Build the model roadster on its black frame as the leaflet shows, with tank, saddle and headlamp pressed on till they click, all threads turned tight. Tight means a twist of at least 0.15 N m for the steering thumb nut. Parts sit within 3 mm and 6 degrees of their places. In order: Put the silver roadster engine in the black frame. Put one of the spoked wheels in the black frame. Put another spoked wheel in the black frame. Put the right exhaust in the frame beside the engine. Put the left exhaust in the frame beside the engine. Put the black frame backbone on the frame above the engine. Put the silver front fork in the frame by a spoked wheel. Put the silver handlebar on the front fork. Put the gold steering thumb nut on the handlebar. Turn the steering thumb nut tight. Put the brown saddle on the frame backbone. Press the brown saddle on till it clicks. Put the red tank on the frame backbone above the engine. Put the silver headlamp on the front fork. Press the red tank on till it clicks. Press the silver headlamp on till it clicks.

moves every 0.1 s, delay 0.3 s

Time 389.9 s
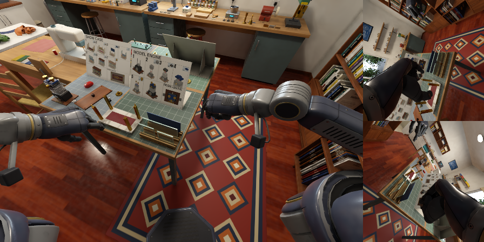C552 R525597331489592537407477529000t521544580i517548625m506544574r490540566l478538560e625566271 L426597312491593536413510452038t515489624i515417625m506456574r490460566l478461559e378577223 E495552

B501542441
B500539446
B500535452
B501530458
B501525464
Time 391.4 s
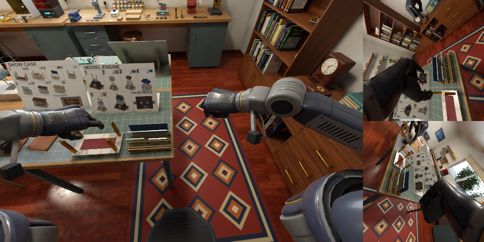C552 R521597333488592537407476529000t521544580i517548625m506544574r490540566l478538560e618565277 L423596314490593536413509452038t515489624i515417625m506456574r490460566l478461559e371577226 E495552

B522536516
B527540517
B530544518
B529549519
B528553521
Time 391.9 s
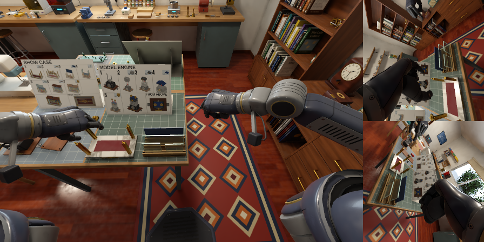C553 R522597329488592537407477529000t521544580i517548625m506544574r490540566l478538560e622565269 L424597311491593535413510452038t515489624i515417625m506456574r490460566l478461559e375578217 E495552

B529556523
B531559524
B533561524
B534561525
B534561525
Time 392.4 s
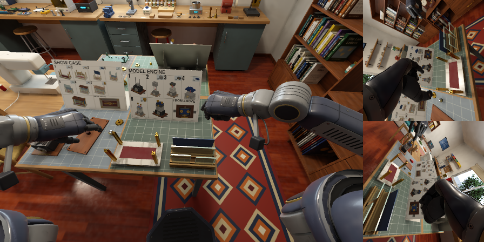C553 R522597328488592537407477529000t521544580i517548625m506544574r490540566l478538560e622565268 L424597309491593536413510452038t515489624i515417625m506456574r490460566l478461559e375578215 E495552

B534561525
B534560524
B533558524
B532555523
B530551521
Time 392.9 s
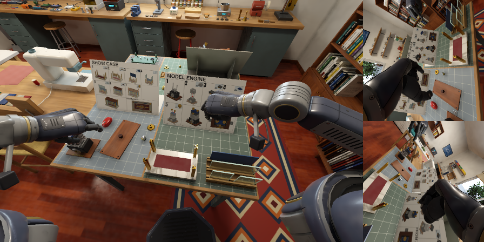C553 R523597326489592537407477529000t521544580i517548625m506544574r490540566l478538560e624565264 L425597308491593535413510451038t515489624i515417625m506456574r490460566l478461559e378578212 E495552

B527547520
B524543518
B522538515
R505503503 B520533513
B517528511
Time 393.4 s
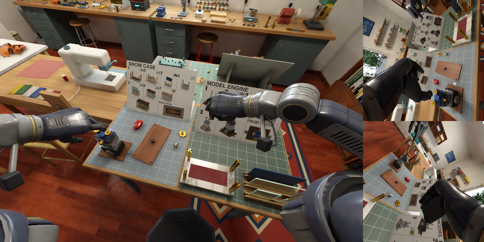C552 R528596328489592538407476529000t521544580i517548625m506544574r490540566l478538560e632567262 L430596309491593536413510452038t515489624i515417625m506456574r490460566l478461559e384576218 E495552

R504500496 B513522509
B508515506
R508501498 B504508504
hold
hold
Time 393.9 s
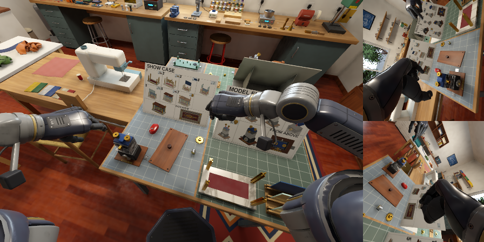C553 R528596327489592537407477529000t521544580i517548625m506544574r490540566l478538560e631567261 L430597309491593535413510452038t515489624i515417625m506456574r490460566l478461559e382575217 E495552

hold
hold
hold
hold
hold
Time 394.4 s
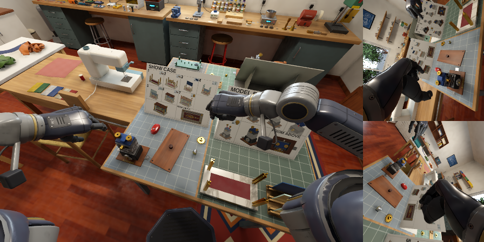C553 R527597328488592537407476529000t521544580i517548625m506544574r490540566l478538560e628567263 L429596310491593536413510452038t515489624i515417625m506456574r490460566l478461559e379575218 E495552

hold
hold
Rt500500505i499506502m500500502
R503501500t498495525i500523505m499503518
Rt496473542i500543503m498518539
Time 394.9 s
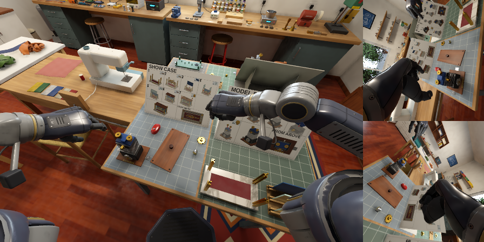C553 R528597328488592537407476529000t521544580i517548625m506544574r490540566l478538560e628567263 L429597310491593535413510452038t515489624i515417625m506456574r490460566l478461559e380575218 E495552

Rt495449536i504543500m499550546l501500500
Rt496452518i507535495m501554532
Rt498468502i506519496m502541511 L503500499
Rt499487498m502521500
Rl501501500
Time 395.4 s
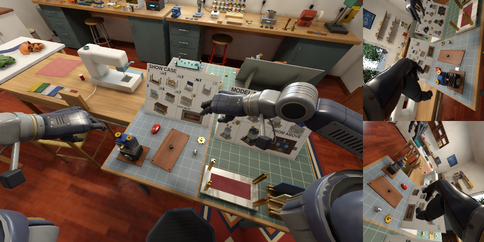C553 R527597328488592537407476529075t516501625i520596627m505585625r490540566l478538560e628567263 L429597310491593535413510452038t515489624i515417625m506456574r490460566l478461559e380575218 E495552

hold
Rt500499500m500501500
hold
hold
R503502500t500503501i500499500m500499500 L502500500500500500500
R496508504500500499500t500512501i500490500m500490500
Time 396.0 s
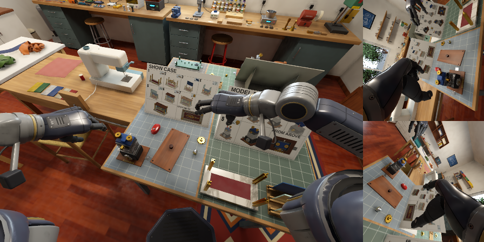C553 R527597328488592537407476529096t515488623i523605625m507606625r490540566l479539560e628567263 L429597309491593535413510452038t515489624i515417625m506456574r490460566l478461559e380575218 E495552

R486515509500501498500t500511501i500488500m500488500
R477523516499502497500t500513500m500488500 L502501500
R470528520499502497500t500511500i501490500m500488500
R466530521500502497500t500512500i501494500m500488500
R466531520500502496500t500507500i500494500m500495500
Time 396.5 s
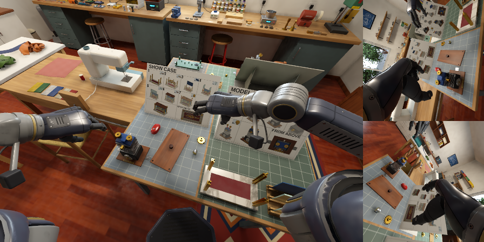C552 R522601331491592537407478530081t515499624i523593625m507596625r490540566l479539560e625566275 L429596310491593536413510452038t515489624i515417625m506456574r490460566l478461559e380576218 E495552

R466531520500502496500t500504500i500495500m500495500
R466531520500502496500t500504500i500497500m500498500
R466532520500502496500t501514499i500493500m500493499r500500497l500500498e446517544
R466532521500502497500t500504500i500497500m500498500r500500499l500499500e445515538
R465532521500502497500t500497500i500501500m499500500r500500501l500500501e442515533
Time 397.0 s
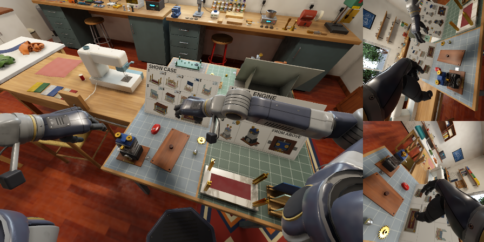C553 R503618343499593536407486534058t515511624i524583625m507584625r490540566l479539560e606575300 L429597309491593536413510452038t515489624i515417625m506456574r490460566l478461559e380576218 E495552

R465532521500503496500i500502500r500500501l500500501e440514529
R465531521500503496500t500495500i500502500m500501500r500500501e439512524
R465531520500502497500e438510519
R466531520500502497500
R467532520500502497500
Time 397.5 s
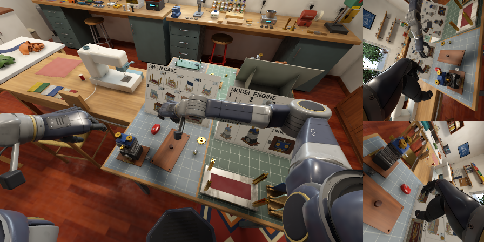C553 R483635355507594534408493538053t515513624i524581625m506581625r490540566l478539560e582582314 L429597309491593536413510452038t515489624i515417625m506456574r490460566l478461559e380575218 E495552

R471535517501502497500
R478537513501502498500
R489532507
R499524501500500500500e473506497
R503513499500500500500
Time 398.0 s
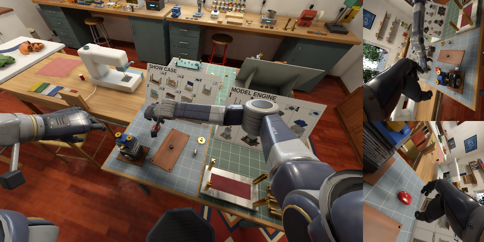C553 R465653365515593534409499542055t515512624i524582625m506581625r490540566l478539560e557588317 L429597309491593536413510452038t515489624i515417625m506456574r490460566l478461559e380575217 E495552

hold
hold
R502501499
hold
hold
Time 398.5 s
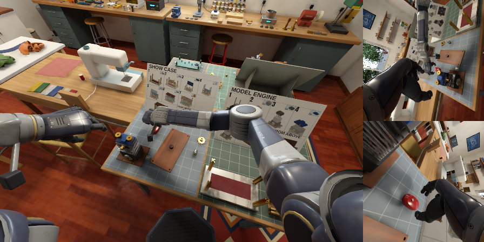C553 R463661367516593534409500542055t515512624i524582625m506581625r490540566l478539560e554590316 L430597309491593536413510452038t515489624i515417625m506456574r490460566l478461559e380575218 E495552

R502499498
R502499497
R502499497
hold
hold
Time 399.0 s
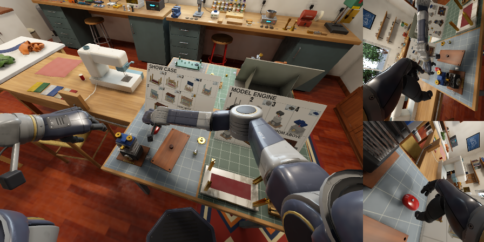C553 R463661367516593534409500542055t515512624i524582625m506581625r490540566l478539560e554590316 L429597309491593536413510452038t515489624i515417625m506456574r490460566l478461559e380575217 E495552

hold
R502509499
R503518499
R503522498
R503521498
R502517499
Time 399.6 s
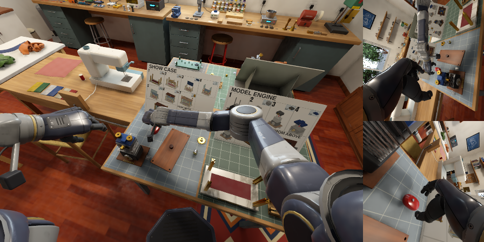C553 R463662366516593534409500542055t515512624i524582625m506581625r490540566l478539560e554591316 L429597309491593536413510452038t515489624i515417625m506456574r490460566l478461559e380575218 E495552

R502512499
R502507498
hold
hold
Rt500505500i500496500m500496500
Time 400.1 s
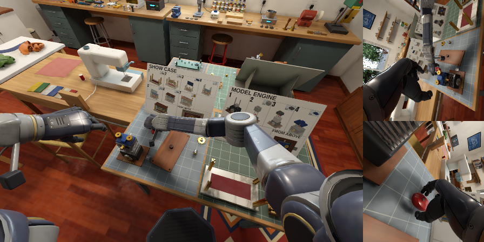C553 R463672366516593534409500542055t515512624i524582625m506581625r490540566l478539560e551596313 L429597309491593536413510452038t515489624i515417625m506456574r490460566l478461559e380575217 E495552

Rt500506500i500495500m500495500
Ri500495500
Rt500504500i500495500m500495500
Rt500504500i500495500m500495500
Ri500495500
Rt500504500i500495500m500500501
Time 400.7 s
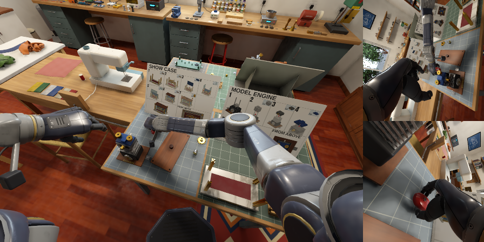C553 R463673366516593534409500542045t515517624i524578625m506577625r490540566l478539560e551596313 L429597309491593536413510452038t515489624i515417625m506456574r490460566l478461559e380575218 E495552

Rt500499500i500495500m500501500
Rt500506499i500497499m500496499r500500499
Rt501518496i499492498m500490497r500500497l501500498
Rt503530491i499487496m499486495
Rt503531490i499485496m499486495r500500497l501501497
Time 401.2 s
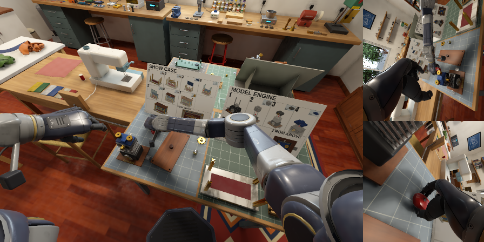C553 R463672366516593534409500542040t515519624i524573626m506574625r490540566l478539560e551596313 L429597309491593536413510452038t515489624i515417625m506456574r490460566l478461559e380575218 E495552

R502498499t502528492i499486497r500500497
R502490499t501521495i499489498m500489497r500500497l501500498
R503481499r500500497l500500498e491487506
R507474496r500500497l500500498
R512469494t502523494i498488498l500500498
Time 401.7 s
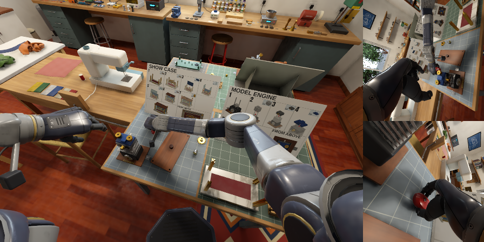C553 R463671366516593534409500542036t515521624i524572625m506572625r490540562l479540556e552595313 L429597309491593536413510452038t515489624i515417625m506456574r490460566l478461559e380575217 E495552

R524469489t502527493i498487497m500487496r500501497l500501498
R534470484500499501500t503530491i498485496m500486495l500501498
R540472482t503531490i499484496m499485495l500501498e533488500
R542473482500499501500r500501499e533486498
R542473481500499501500l500501499e532486496
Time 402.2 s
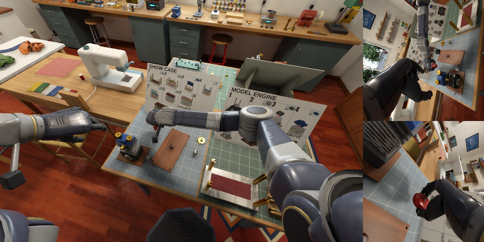C553 R472655362514593534409499542036t515521624i523572625m507572625r490541558l478541552e568590315 L430597309491593536413510452038t515489624i515417625m506456574r490460566l478461559e380575217 E495552

R542473481500498501500e531486493
R542474481m500485495r500501499e530485491
R542474481499499501500e528481490
R542474481499499501500
R543473482500498501500
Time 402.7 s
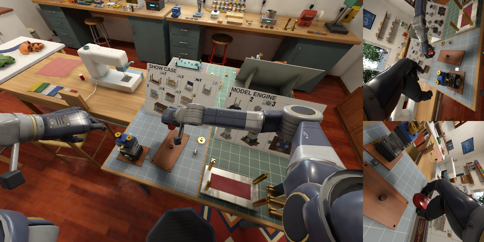C553 R494639352511593536408496539036t515522624i524572625m506572625r490542556l478542551e593583308 L429597309491593536413510452038t515489624i515417625m506456574r490460566l478461559e380576217 E495552

R543473482
R542473482500499501500
R542473482499498501500e523469477
R543473482e522467473
R543473482500499501500e520468468
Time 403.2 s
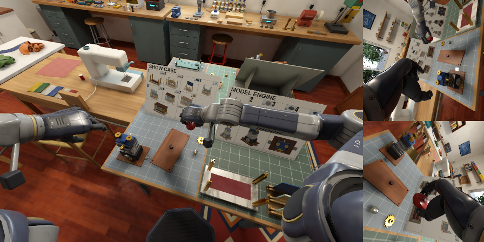C553 R516624341508593536407494537036t515522624i524572625m506572625r490542556l478542551e615572291 L429597309491593536413510452038t515489624i515417625m506456574r490460566l478461559e380576217 E495552

R544473482500498501500e517470461 Le504508491
R544473482
R544473482499498501500
R542474482
R539476483500499502500
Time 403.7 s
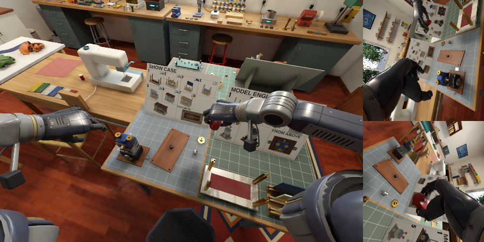C553 R536610332506593537407493535036t515522624i524572625m506572625r490542556l478542551e627558269 L429597309491593536413510452038t515489624i515417625m506456574r490460566l478461559e380576218 E495552

R531481488
R523487492500499501500
R513494497e500488501
Re501483509
R504500500
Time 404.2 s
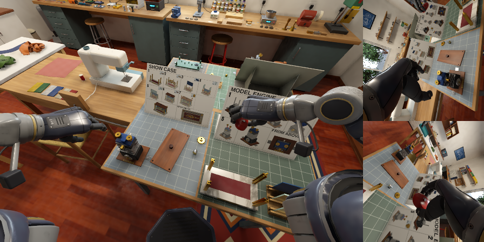C552 R554597324503593537406490532036t515522624i524572625m506572625r490542556l478542551e629561238 L429597310491593536413510452038t515489624i515417625m506456574r490460566l478461559e380576218 E495552

hold
R503500499
hold
Lt500502501i501497501m500500505
Lt500509501i503489501m499496522
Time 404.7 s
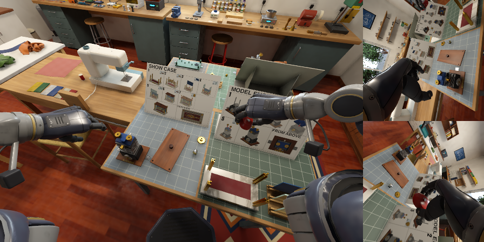C553 R555596323503593537406490532036t515522624i524572625m506572625r490542556l478542551e629560237 L429596309491593536413510452038t515489624i515417625m506456574r490460566l478461559e380575218 E495552

Lt500517500i506482500m499474543
Lt500519498i504483498m501448544
Lt500514498i502489497m501447527
Li504495499m501461508
hold
hold
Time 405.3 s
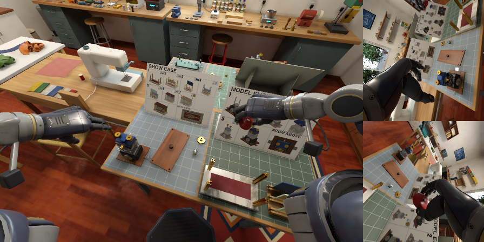C553 R555596323503593537406490532036t515522624i524572625m506572625r490542556l478542551e629560237 L429596310491593536413510452083t515507624i520398625m506421623r490460566l478461559e380575218 E495552

hold
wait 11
L512506502499503501500t500492501i500506501m500503499
L524513505498506501500t500484502i500514501m500511500
L535520508498509502500t500485501i500514501m500512500e498508520
L542525510497512502500t500488500i500511500m500512500e497507528
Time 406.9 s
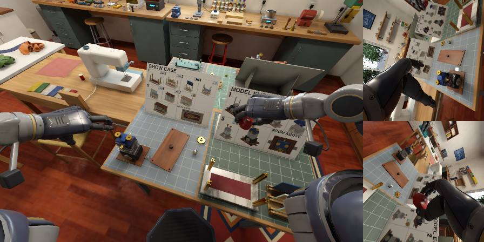C552 R555596323503593537406490532036t515522624i524572625m506572625r490542556l478542551e629560237 L429596310491593535413510452096t515512623i524395624m506394626r490460566l478461559e379575220 E495552

L545527510497513502500t500490500i500511500m500512500e500509535
L546528510497513502500t500487500i500511500m500512500e502512537
L546528510497514502500t500487500i500511500m500512500e505512538
L545527510497514502500t500489500i500511500m500512500e508512537
Rt504531490i497484496r499501500 L545527509498513501500t500498500i500505500m500507500e512513534
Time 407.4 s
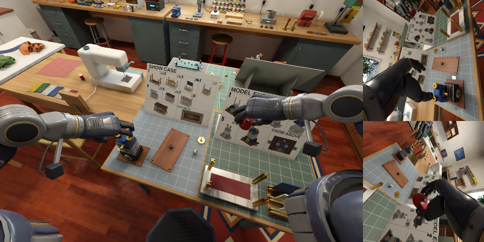C553 R555596323503593537406490532036t515522624i524572625m506572625r490542556l478542551e629560237 L447608314495594532405505468066t515493625i524413626m506410625r490460566l478461559e377576238 E495552

L546528509498513501500t500498500i500505500m500505500
L545527509498514501500t500498499i500503499
L545527509498514501500t501486497i499509498m500507498r500500498l501500499
L545527509498513501500t500496499i499503499m500502499r500500499l501500500
L545528509498513501500t501489498i499505499m500506498r500500498l500500499e525512526
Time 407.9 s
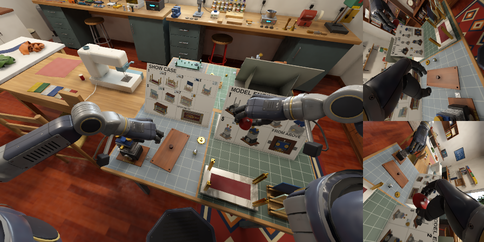C553 R555596323503593537406490532036t516521624i523572625m506572625r490543556l478542551e629560237 L474625320500596527400501497039t515480625i524427626m506426625r490460566l478461559e387582272 E495552

L545527510498514500500t499506501i500495501m500498501r500500501l500500501e527511524
L544527510499514500500e530513521
L544527509499513500500e532514518
L543528509499513500500t500503501e533514515
L538531508499512500500e531515509
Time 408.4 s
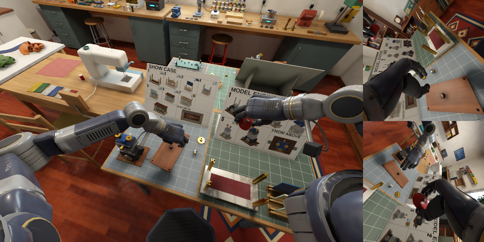C553 R555596323503593537406490532036t517521624i523572625m506572625r490543556l478542551e629560237 L496638325504597523402499520023t516470623i523433624m506432624r490460565l479461558e403587289 E495552

Rt502531490 L531533507500509500500e525516503
L518530504500505499500e511514497
L506524501e498513492
L501513500e492509492
L501504499501500500500
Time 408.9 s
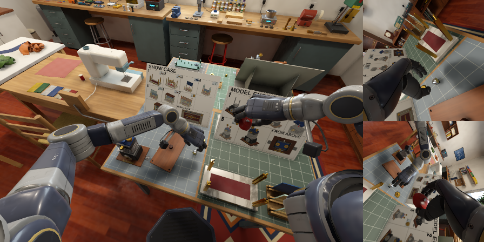C553 R555596323503593537406490532036t516521624i523572625m506572625r490543556l478542551e629560237 L518657329508598519410500543034t515478624i523428625m506428625r490460566l479461559e428595300 E495552

hold
Rt501531490i499484496
hold
hold
L501500499
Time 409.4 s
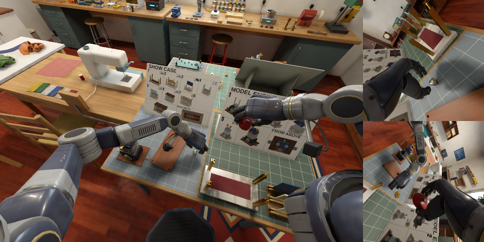C553 R555596323503593537406490532036t516521624i523572625m506572625r490543556l478542551e629560237 L518661330509598519410500544034t515478624i523428625m506428625r490460566l479461559e429597299 E495552

L500500498
hold
hold
hold
L502508500499501501500
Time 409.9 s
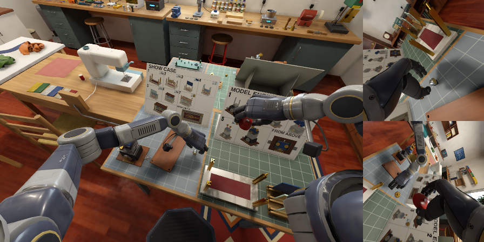C553 R555596323503593537406490532036t515521624i523572625m506572625r490543556l478542551e629560237 L518661329509598519410500544034t515478624i523428625m506428625r490460566l479461559e428597299 E495552

L502515500
L502518499500501500500
L501517500500501500500
L501514500
L501510499
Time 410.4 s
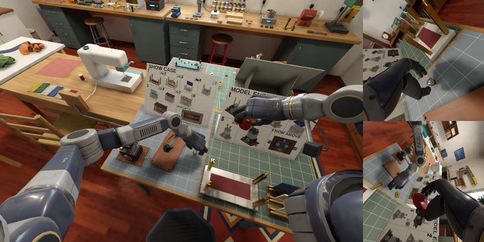C553 R555596323503593537406490532036t515521624i523572625m506572625r490543556l478542551e629560237 L518666329509598518411500545034t515478624i523428625m506428625r490460566l479461559e430599298 E495552

L501506500
hold
hold
hold
Lt500494500i500504500m500504500
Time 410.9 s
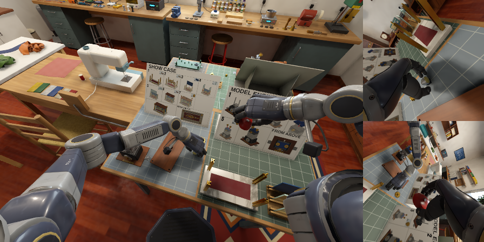C553 R555596323503593537406490532036t515521624i523572625m506572625r490543556l478542551e629560237 L518670329509598518411500545034t515478624i523428625m506428625r490460566l479461559e431601297 E495552

hold
Li500504500m500505500
Lt500495500i500504500m500505500
Lt500496500i500504500
Lt500496500i500504500m500505500
Lt500501500i501500500m500505500
Lt500493498i500503499m500502499r500500499
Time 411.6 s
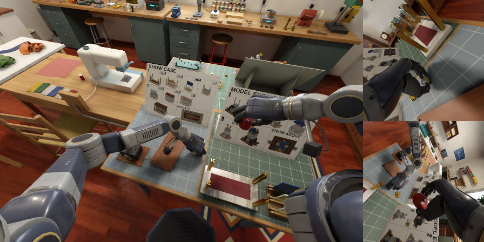C553 R555596323503593537406490532036t515521624i523572625m506572625r490543556l478542551e629560237 L518670329509598518411500545023t515471625i523433625m506434625r490460566l479461559e431601297 E495552

L501501499t502480494i499508498m500506497r500500497l500500498
Lt503470488i498513496m499511494
L501495499t503470487i498515495m499514493r500500497l501500497
L502486500i498517494m499515493r500500497
L499477499500499500500l501499498e480489500
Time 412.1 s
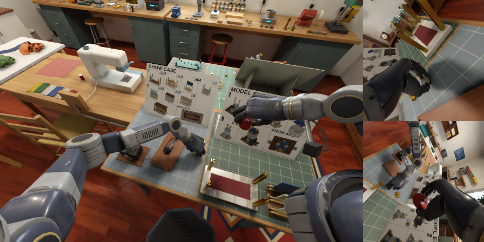C553 R555596323503593537406490532036t515521624i523572625m506572625r490543556l478542551e629560237 L518670329509598518411500545017t515468624i524435625m506436625r490460564l478461558e431601297 E495552

L493471498500497501500t502472488i497517494r500500497l501499498
L483469496501494501500t501477491i497513496m500514494l500500498
L470470493501491500500t500482494i497510497m501511495r500499497l500500498
L462470491501488500500t500481493m501512495l500500498e445489474
L460471490501487500500t501477491i497512496m501513494r500499497l500499498e446487470
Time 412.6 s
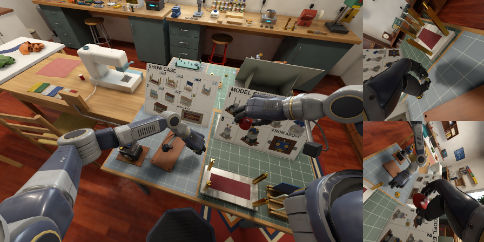C553 R555596323503593537406490532036t515521624i523572625m506572625r490543556l478542551e629560237 L515659329508598519409500542014t516466623i525437625m505437625r490460561l479460555e423595298 E495552

L459472490501487500500t501474489i497513495m500515493l500499498e448488465
Rt501531490 L459472490501487500500t501473488i497514495r500499498e451489460
L460471491502487500500l500499499e455488456
L460471491502486500500r499498499e459488452
L459472490502486500500e464489448
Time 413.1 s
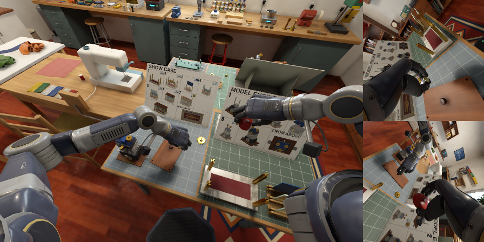C553 R555596323503593537406490532036t515521624i523572625m506572625r490543556l478542551e629560237 L496644325505597523403500523014t516466624i524437625m506437625r490459557l478459552e404590289 E495552

L460472490502487500500e467490444
L460471490502487499500e472489441
L460471491502487499500e477488440
L460472491502487500500
L460472491502487499500
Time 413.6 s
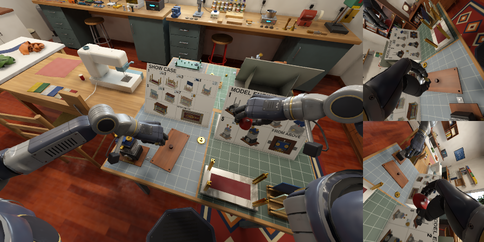C553 R555596323503593537406490532036t514522624i523572625m506572625r490543556l478542551e629560237 L472627320500596528400501497014t516466623i524437625m506437625r490457556l478458551e385583267 E495552

L460472491503487499500
L460472491503487499500t500474489m500516493e499497439
L460472491503487499500e503497441
L461472491503488499500e507501447
L467476493502489499500e509505459
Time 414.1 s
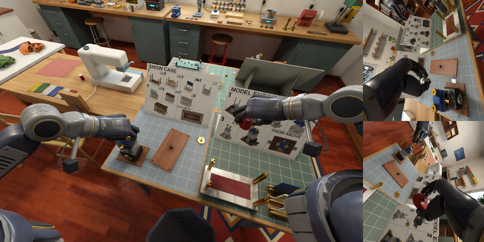C553 R555596323503593537406490532036t514522624i523572625m506572625r490543556l478542551e629560237 L448611316495595532404505472014t516466623i524437625m506437625r490457556l478458551e377577240 E495552

L477483495501492499500e508505469
L487490498501495499500e507505479
Lt499481493i498511496m500512494
Lt499483494i498510497m500512495
hold
